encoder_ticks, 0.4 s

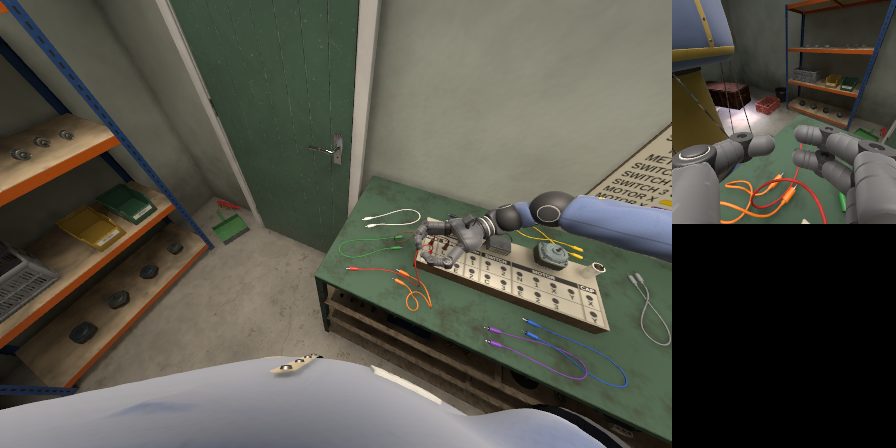R joints 82 66 -108 115 -32 49 132, 525 -167 171, -37 86 -34, 93 37 -8, 20, tips 0 -22 159, 15 21 160, -15 21 160. Torso joints 784. Base. Camera 130 6 753, 60 12 -79, 19 -98 -1
2985,2797,815,3360,1679,2603,3548,20,0,-22,159,15,21,160,-15,21,160,784,0,0,2048

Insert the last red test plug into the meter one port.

3064,2621,817,3299,1384,2633,3309,20,0,-23,158,15,21,160,-15,21,160,783,0,0,2048
